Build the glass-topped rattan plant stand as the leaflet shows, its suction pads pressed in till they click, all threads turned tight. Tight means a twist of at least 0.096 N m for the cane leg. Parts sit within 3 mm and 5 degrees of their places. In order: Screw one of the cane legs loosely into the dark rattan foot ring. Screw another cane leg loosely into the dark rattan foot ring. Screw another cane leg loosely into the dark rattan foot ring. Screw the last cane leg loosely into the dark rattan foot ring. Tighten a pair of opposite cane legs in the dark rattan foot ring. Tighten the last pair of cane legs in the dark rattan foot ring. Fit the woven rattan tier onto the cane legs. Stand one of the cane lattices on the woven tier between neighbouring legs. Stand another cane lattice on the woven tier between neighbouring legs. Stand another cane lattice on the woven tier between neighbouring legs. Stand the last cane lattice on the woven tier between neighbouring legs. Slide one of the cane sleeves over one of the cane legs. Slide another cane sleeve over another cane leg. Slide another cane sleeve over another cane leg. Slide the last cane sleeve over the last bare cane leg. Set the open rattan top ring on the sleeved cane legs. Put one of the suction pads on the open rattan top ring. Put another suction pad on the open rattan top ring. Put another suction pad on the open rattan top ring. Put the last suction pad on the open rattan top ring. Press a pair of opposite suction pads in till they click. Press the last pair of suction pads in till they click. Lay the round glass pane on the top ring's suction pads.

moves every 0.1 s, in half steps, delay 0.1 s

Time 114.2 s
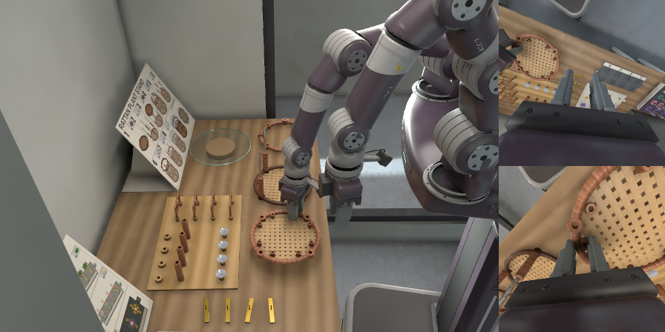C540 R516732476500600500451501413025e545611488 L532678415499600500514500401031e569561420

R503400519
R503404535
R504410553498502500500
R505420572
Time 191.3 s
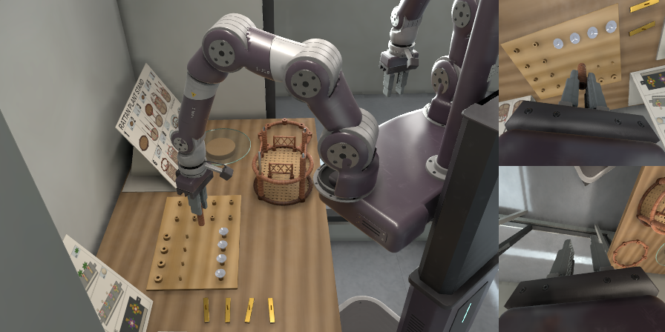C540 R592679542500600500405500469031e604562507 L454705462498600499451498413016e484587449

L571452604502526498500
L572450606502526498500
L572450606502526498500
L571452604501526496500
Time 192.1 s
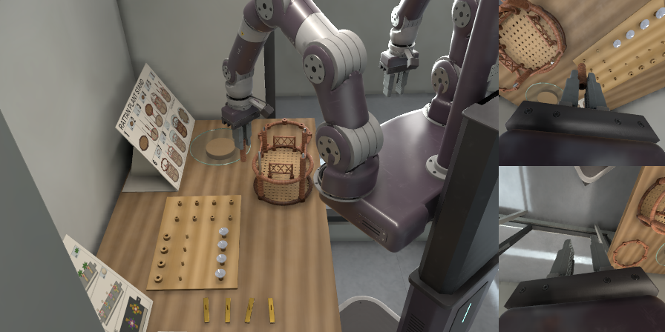C540 R592679542500600500405500469031e604562507 L481687502498600500424498435016e506577465

L545482564502516498500
L526504539502510498500
L513518518
L503516505
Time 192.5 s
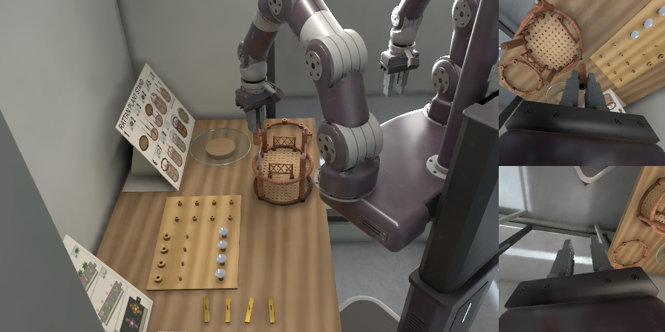C540 R592679542500600500405500469031e604562507 L489686514499600500418499443016e512578472

hold
L503500496500500500500
L503498496
hold
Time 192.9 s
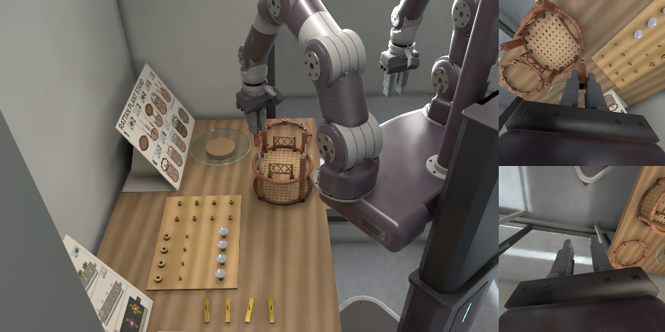C540 R592679542500600500405500469031e604562506 L489687514499600501418500443016e512578472

L503506492
L508514487
L508520487
L505522491502500502500
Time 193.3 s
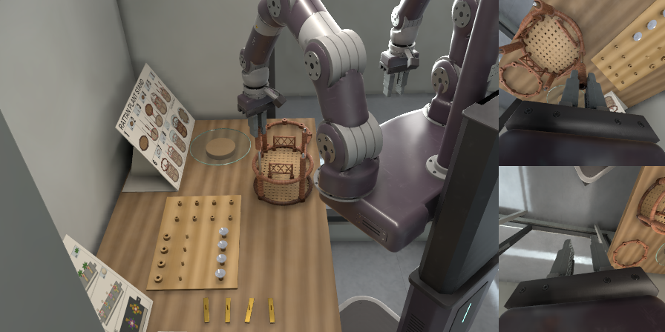C540 R592679542500600500405500469031e604562507 L490689513499600500418500443016e512579472

L503522494
L503518496
L500510498
hold
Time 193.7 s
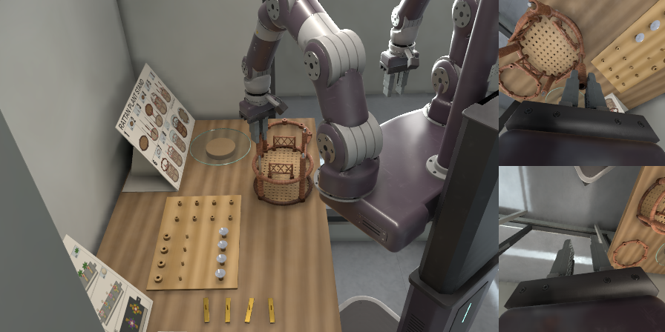C540 R592679542500600500405500469031e604562507 L490693512498600501418499443016e511581474

hold
hold
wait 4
R491508505500502500500 L501512496
R477522515500506500500 L501530496
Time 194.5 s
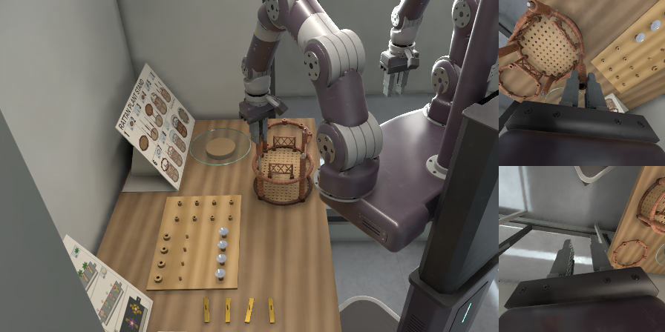C540 R592679542500600500405500470031e604562507 L490693512498600501418499443016e511581474

R457546532500512500500 L500552498
R436564545500516500500 L500566498
R422578557500520500500 L500564498
R415586562500522502503 L500556498
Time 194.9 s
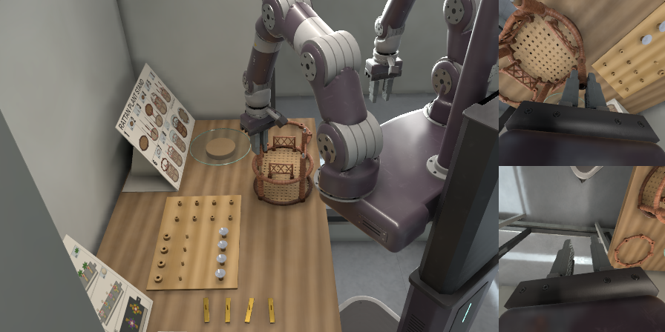C540 R580692552501600498402501480031e593572523 L490706512498600501418499443016e508590479

R413588561502524502500 L500540498
R413588561504524503500 L501526496
R413588561504524503500 L500512498
R413586561502524502500 L500502498500500500516
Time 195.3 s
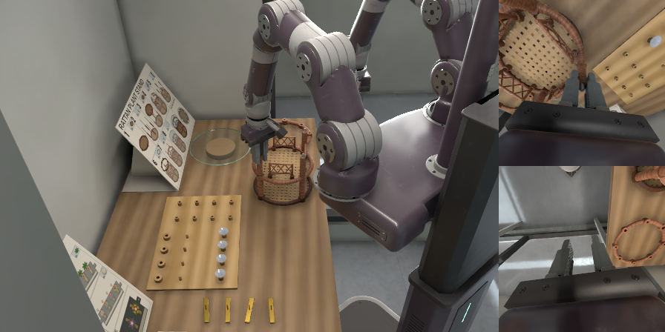C540 R563711565501600498400501497034e579592537 L490713512498600501418499443016e507594481

R411588563502524502500
R411588565504522503503 L500498498
R418584560504522503500 L502484498
R427574553504520503500 L503462496
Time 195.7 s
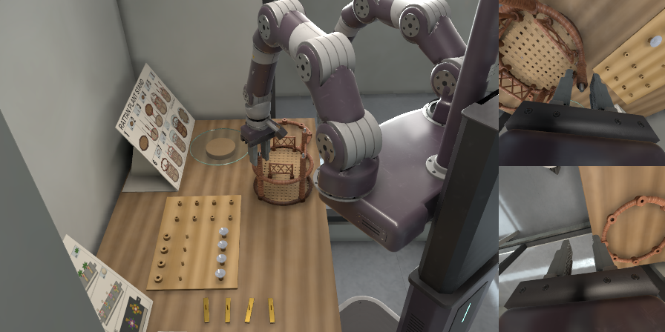C540 R547727577502600498401502512037e571609543 L490713512498600501418499443032e507594482

R445554540504516503500 L501432494
R466532525 L500410486500498500500
R482512509501504504500 L498404459500492498500
R494502501 L495410428500484498500
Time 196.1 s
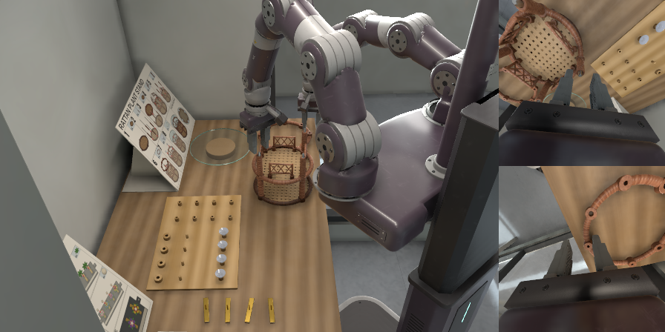C540 R537738584501600498402501521037e565629546 L490696509498600501419499441032e510581472

L490430397498478498500
R500498500502500500500 L487450376498474500500
L487462366496472499500
L487466362496470499500
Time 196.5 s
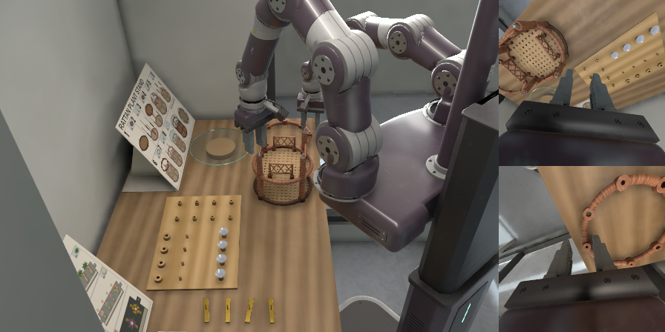C540 R537738584500600499402501522037e565630546 L487684485499600501430500428032e513569454

L490468371498472500500
R502498498 L492470383498474500497
L494476412496480499497
L495486444496488499500
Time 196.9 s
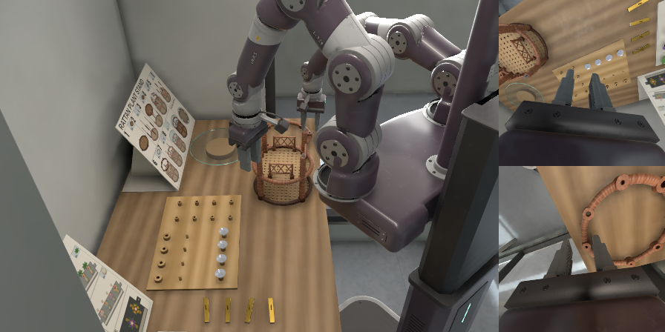C540 R537738584500600499402501522037e565630546 L484678462499600502444501417029e517563439

L498494473496494499500
hold
L501498496
hold
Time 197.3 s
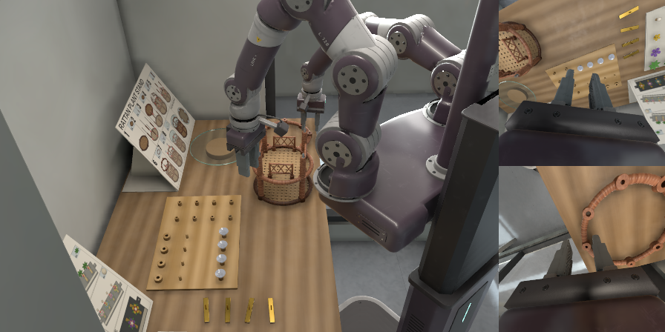C540 R537738584500600499402501522037e565630546 L484678459500600500446500416029e517562438

hold
hold
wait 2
B499491507
L502498498 B498476518
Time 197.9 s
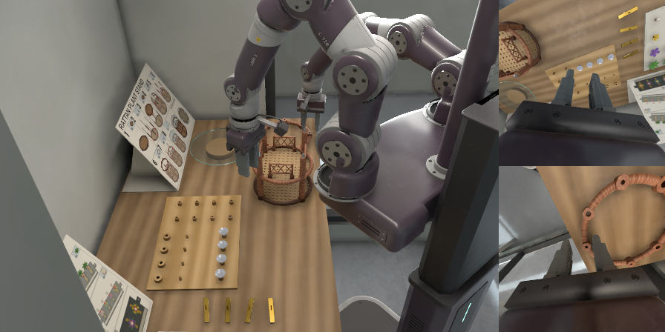C540 R537738584500600499402501522037e566630547 L484678459500600500447500415029e518562438

B497461531
B496451539
B496445543
B496448541
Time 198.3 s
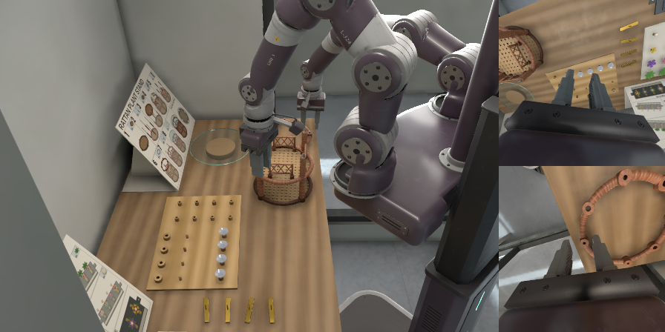C540 R538738589500600499401501513037e571630555 L497677459499600500454499411029e535562442

B496457534
B497471523
B499487510
hold
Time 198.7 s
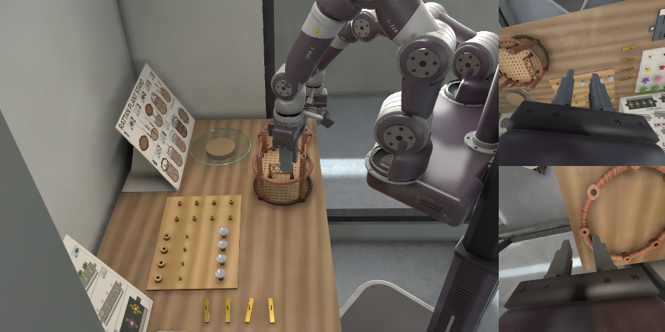C540 R539738594500600499400500504037e573630561 L510677461499600499462499407029e545563446

hold
hold
hold
hold
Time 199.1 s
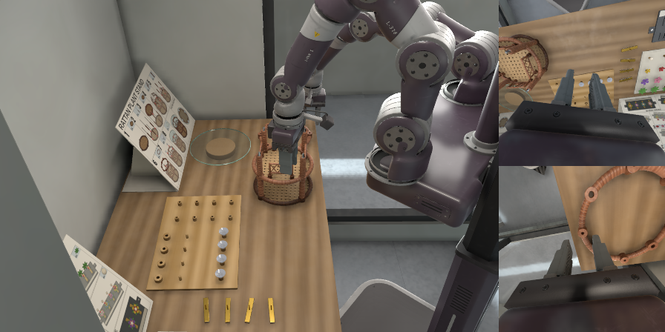C540 R538738593501600499400501504037e573630561 L508678460500600500463500407029e545562446

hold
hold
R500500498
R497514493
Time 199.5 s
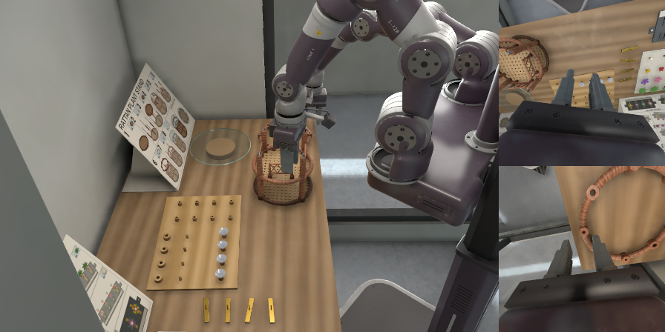C540 R539738593500600499400501504037e573630561 L509677461499600500462499407029e545562446

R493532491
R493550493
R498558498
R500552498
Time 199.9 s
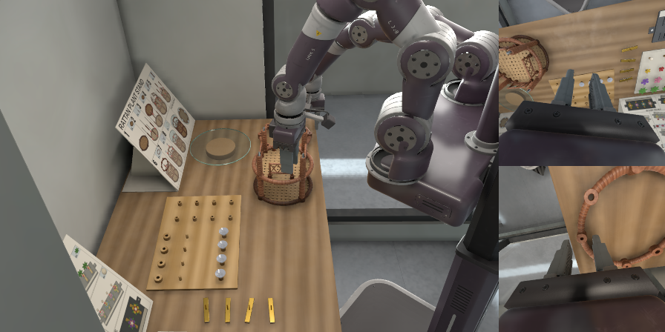C540 R537744592501600499400501504037e573636561 L509677461499600500462500407029e545562446

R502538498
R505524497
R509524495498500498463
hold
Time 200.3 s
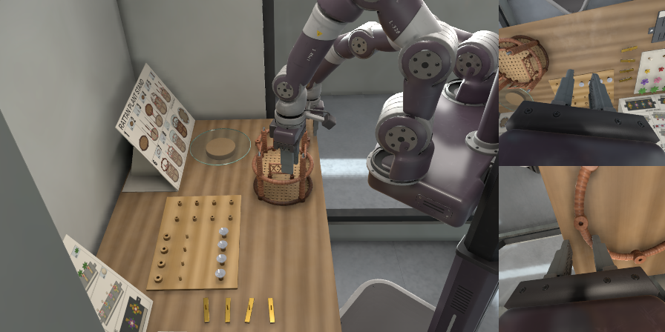C540 R537750593499600500400499504037e573643560 L509677460499600500462500407029e545562446

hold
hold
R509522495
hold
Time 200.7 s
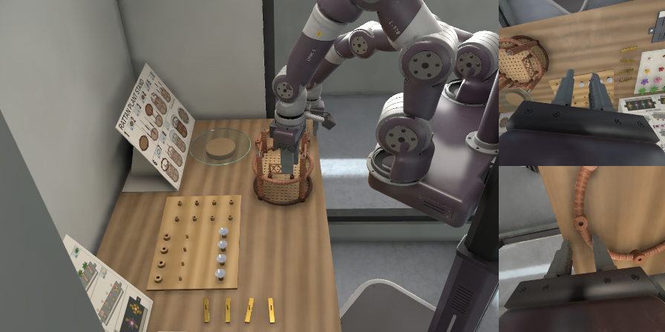C540 R537750593498600500400498504037e573642560 L509678460499600500462500407029e545563446

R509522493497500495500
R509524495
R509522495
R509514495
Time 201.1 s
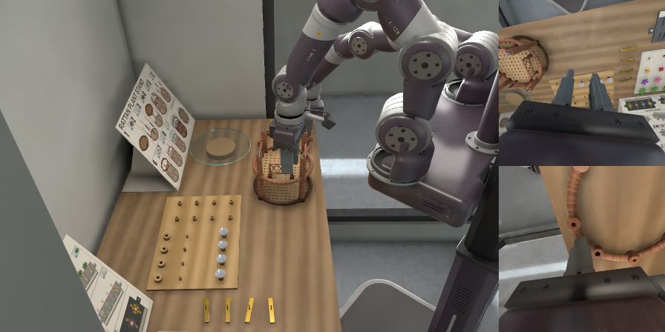C540 R537750593499600500400499504000e573643560 L509677460499600500462500407029e545563446

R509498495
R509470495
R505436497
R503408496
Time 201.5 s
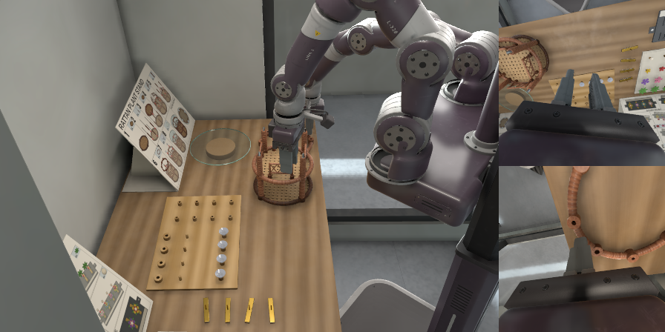C540 R537744592500600499400500504000e573635560 L509678461500600499462499407029e545563446

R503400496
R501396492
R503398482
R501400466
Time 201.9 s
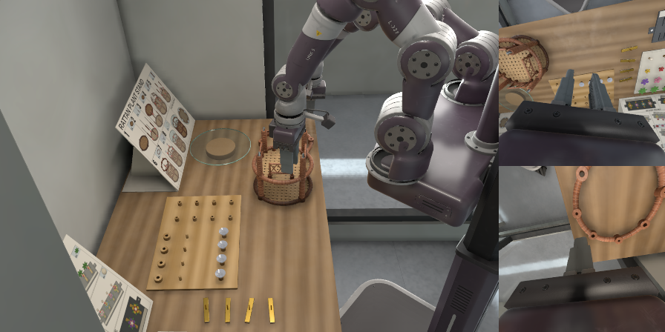C540 R537726591500600500400500504000e573621559 L509677461500600500462499407029e545562446

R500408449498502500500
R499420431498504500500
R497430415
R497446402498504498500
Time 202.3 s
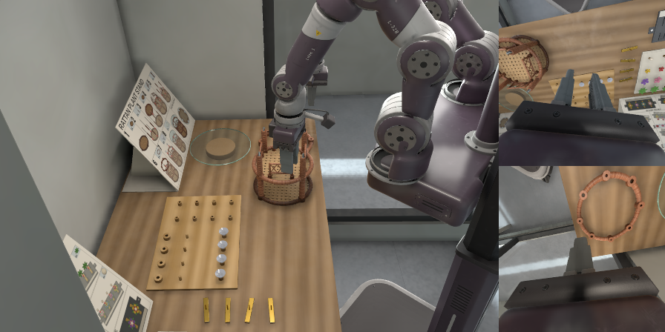C540 R536707578500600500400500505000e575599549 L509677461500600500462499407029e545562446

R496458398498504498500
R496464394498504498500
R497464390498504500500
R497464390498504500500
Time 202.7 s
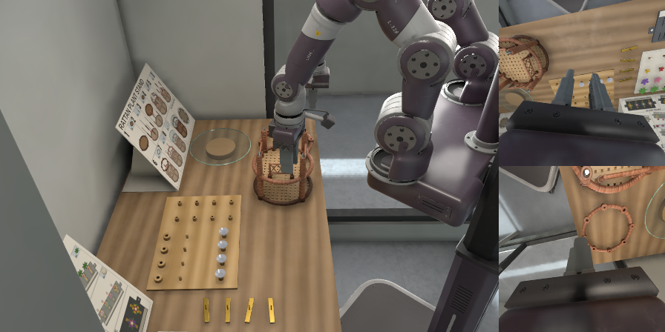C540 R535700560501600500400501508000e575591539 L509678461500600500462499407029e545562446

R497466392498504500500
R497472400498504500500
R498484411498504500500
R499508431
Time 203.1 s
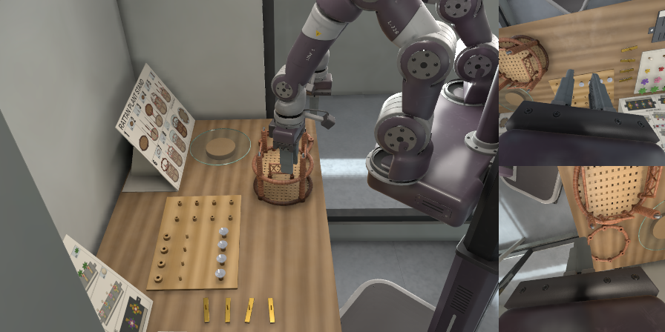C540 R533694539501600500401501511000e576583526 L509678460500600500462499407029e545562446

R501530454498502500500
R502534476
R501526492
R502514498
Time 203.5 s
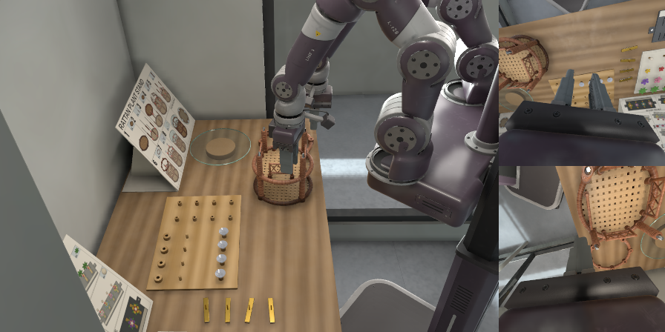C540 R533699530501600500401501512000e573585521 L509678460500600500462500407029e545562446

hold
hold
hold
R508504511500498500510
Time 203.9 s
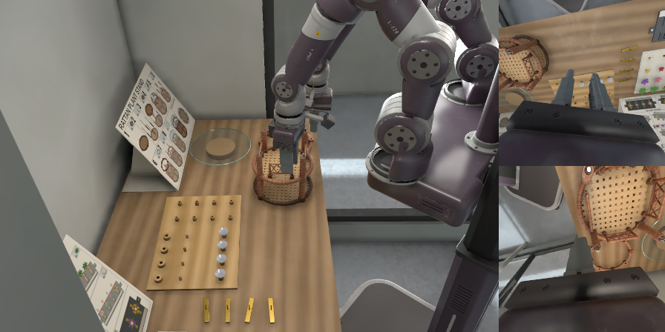C540 R533701530501600500401501512000e572586521 L509678460500600500462500407029e545562446

R515510531
R527522561500496500500
R537530587500494500510
R540538607500492502500
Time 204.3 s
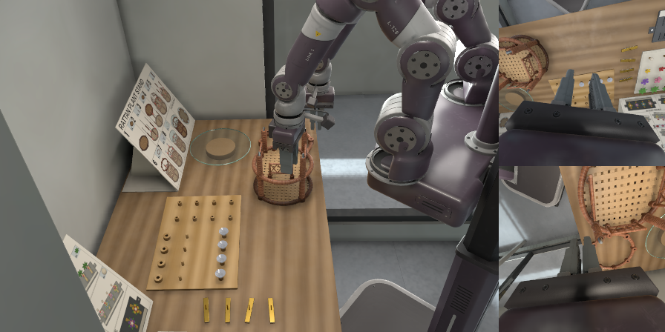C540 R537704539501600499400501510020e573588526 L509678460500600500462500407029e545562446

R534544619502492500509
R517544624502492500500
R501546624502490500507
R488556614502492500500
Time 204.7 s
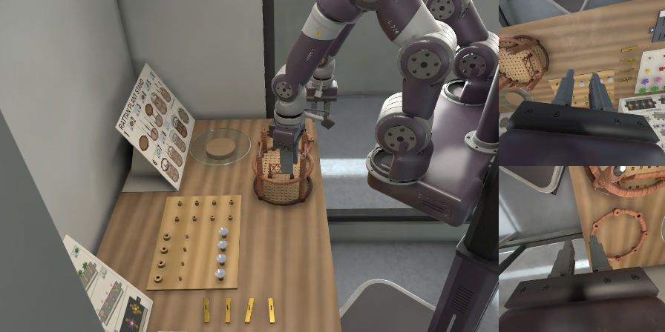C540 R542713563501600498400501504036e574596541 L509677461499600500462500407029e545562446

R481568598504494501500
R483582570504496501500
R489588543502496502500
R495574519502498502500
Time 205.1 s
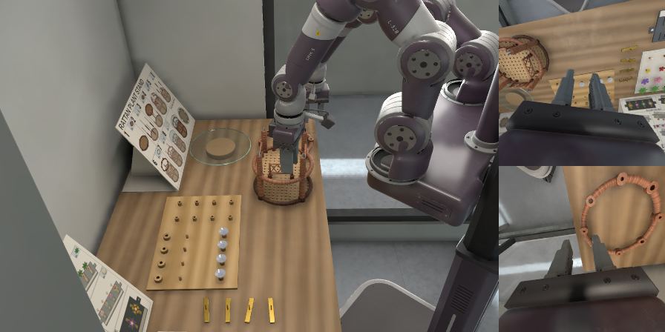C540 R539729581501600498400501500036e572614554 L509677461499600500462500407029e545562446

R497548508504500503503
R498522502
hold
hold
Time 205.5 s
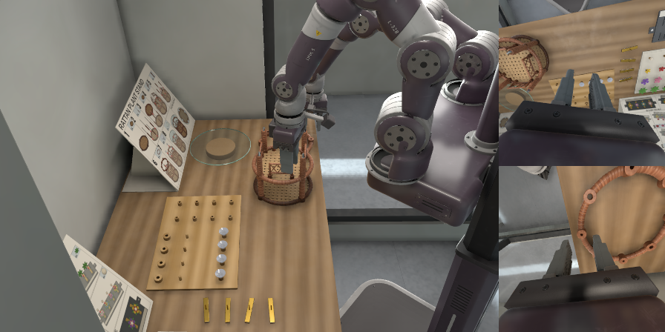C540 R538738583500600499400500499039e571625556 L509677461499600500462500407029e545562446

hold
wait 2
R502516498
R502534498
R502552500
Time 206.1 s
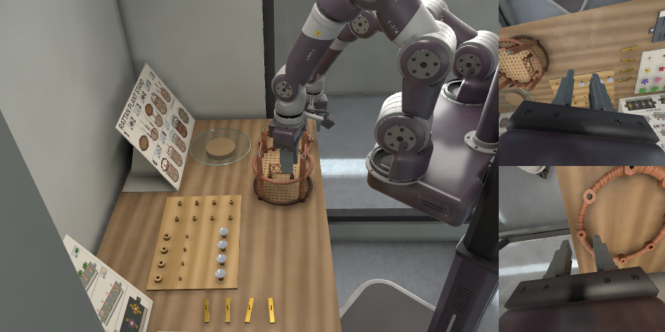C540 R538739583500600499400500499039e571626556 L509677461500600500462500407029e545562446

R502558500
R502552500500500500500
R502538498
R502518500
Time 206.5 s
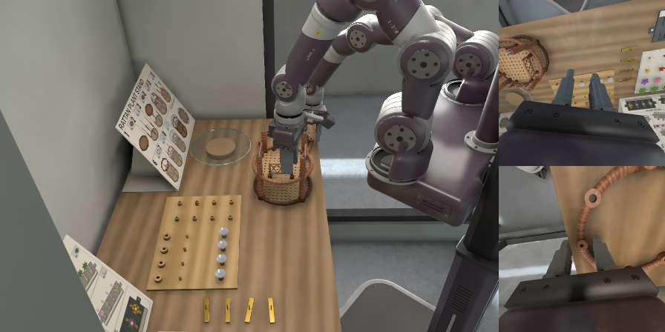C540 R538751583501600499400501499039e570637557 L509678461500600500462500407029e545562446

hold
hold
hold
hold
R500498498500500500461
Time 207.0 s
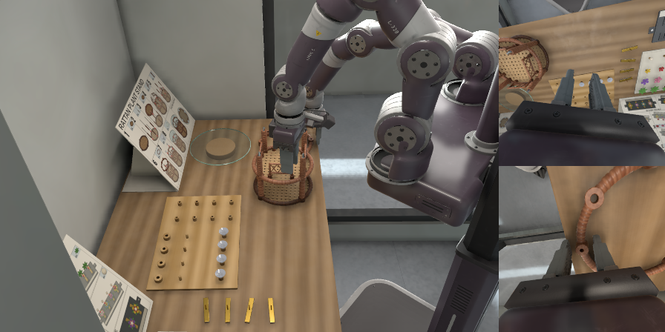C540 R538753583500600499400500499039e571639557 L509678461500600500462500407029e545562446

hold
hold
hold
R502494500
R502484500
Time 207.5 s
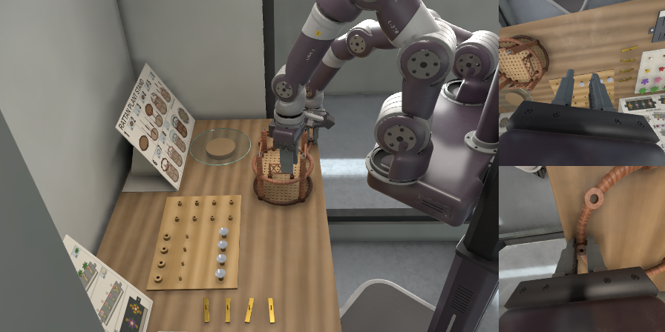C540 R538753583501600499400501499020e571639557 L509678461500600500462499407029e545562446

R502464498
R502440498
R500418498
R502406498
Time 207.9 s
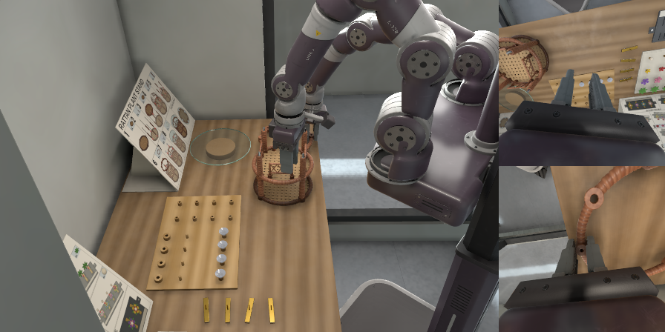C540 R538745583500600500400500499020e571628556 L509678461500600500462499407029e545562446

R502400498
R502400498
R501396496
R500398488
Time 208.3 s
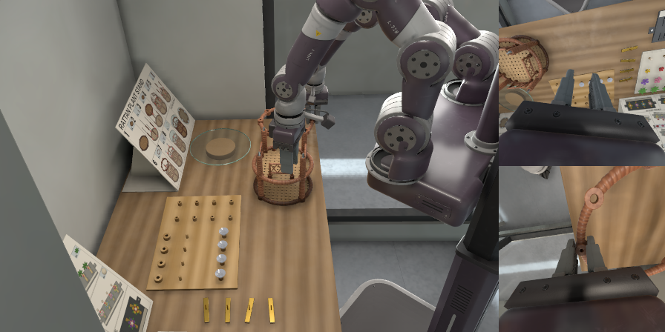C540 R538725583500600500400500499020e573611554 L509678461500600500462499407029e545562446

R498402471
R498412449500504500500
R497428427498506500500
R496450410498506500500
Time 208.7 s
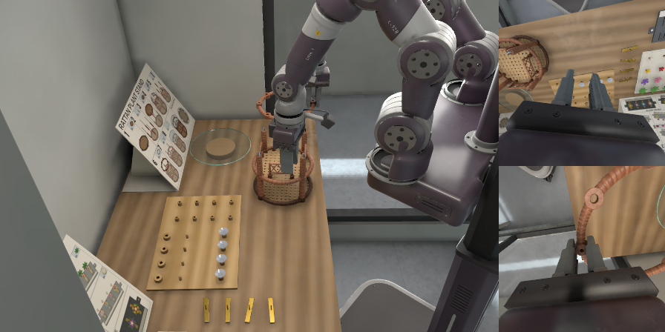C540 R537708577500600500400500500020e576598549 L509678461500600500462499407029e545562446

R494472398498506498500
R493488392498508500500
R493496390498508500500
R495498390498506500500
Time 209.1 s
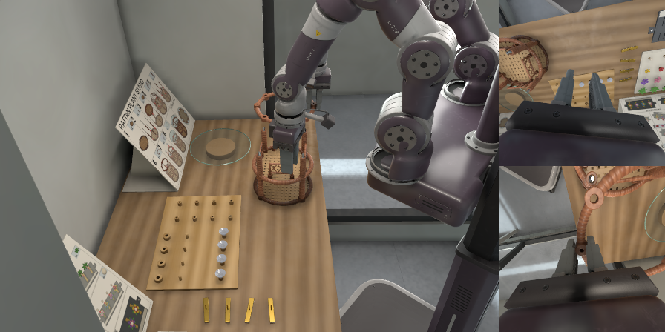C540 R536701558501600500400501506020e575589537 L509678461500600500462499407029e545562446

R496500396498506500500
R496500410498506502500
R495498428498504502500
R500498451
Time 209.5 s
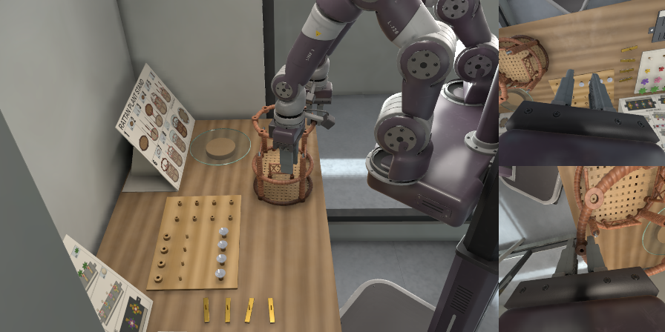C540 R534701535501600500401501511020e573586523 L509678460500600500462499407029e545562446

R500498474498502500500
R502498490
hold
hold
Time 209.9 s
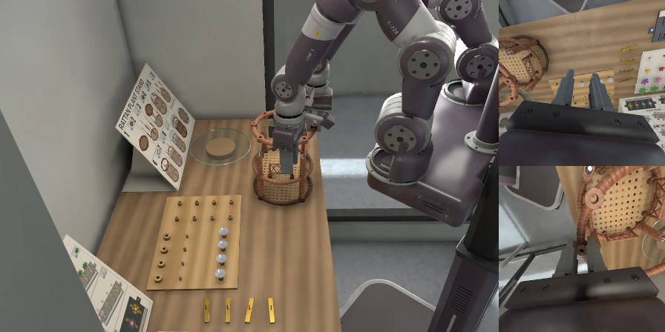C540 R533701530501600499401501512020e573586521 L509678461500600500462500407029e545563446

R501498492
R501500482502500502500
R499502469
R498504463500500502500
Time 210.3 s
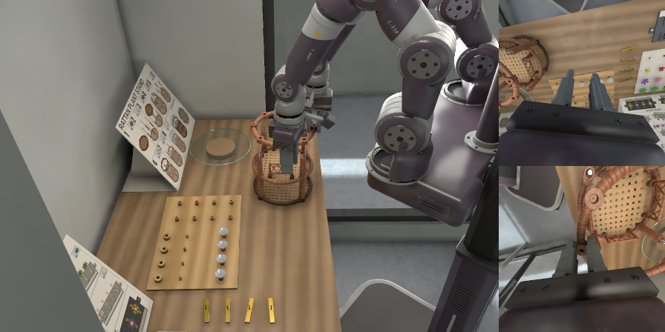C540 R533701529501600500401501512020e573586520 L509678461500600500462500407029e545562446

R497510467
R499518480
R502522490
R500522498
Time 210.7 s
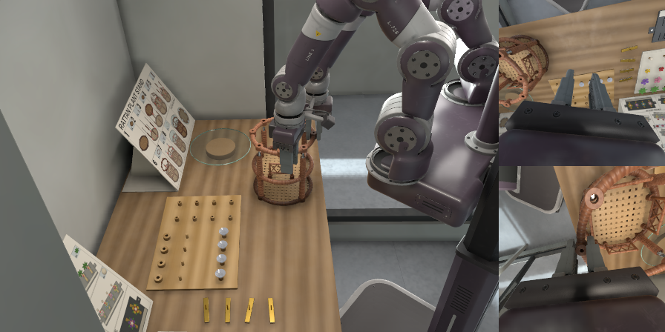C540 R532704523501600500401501512020e571588517 L509678460500600500462500407029e545562446

R502518500
R504516501500500502500
hold
hold
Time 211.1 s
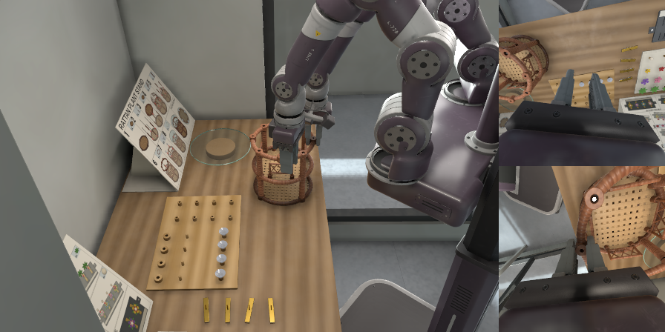C540 R532708522500600499401500512020e569591517 L509678461500600500462500407029e545562446

hold
R502498500500500500518 L494510501500504500500
R502496498 L479528505500510500504
R502480498 L458556510500518500500
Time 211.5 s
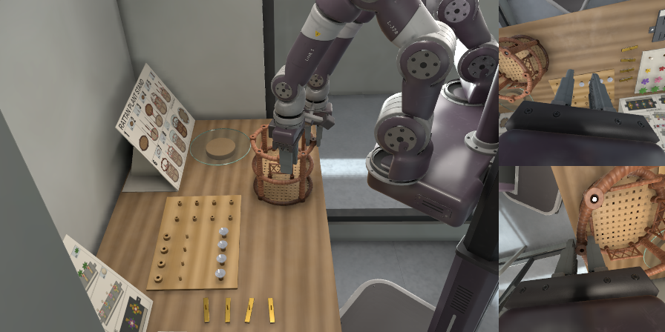C540 R532708522500600500401500512035e569591517 L508678461500600500461500408029e544563446

R504460501 L439580513500526502500
R513430508500498500500 L425598515500532502500
R530412517500492500500 L419606516502534502504
R563416536500484500500 L417610515502534502500
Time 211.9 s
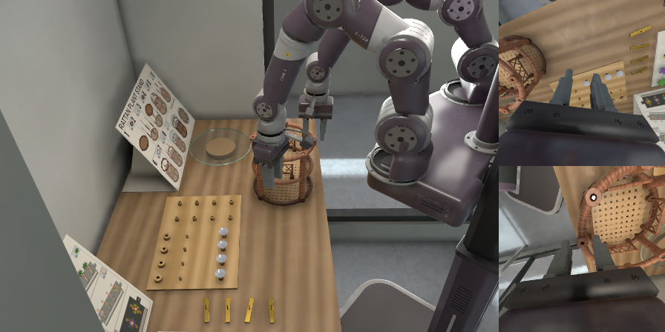C540 R533701523500600500401500511038e573585517 L496694463500600499446500416033e526574453

R597436554500476498497 L417610515502536502500
R617460567500472498500 L417608515501536504500
R628472573500468498500 L415608515501536504504
R630478573503468496500 L419602516501532504500
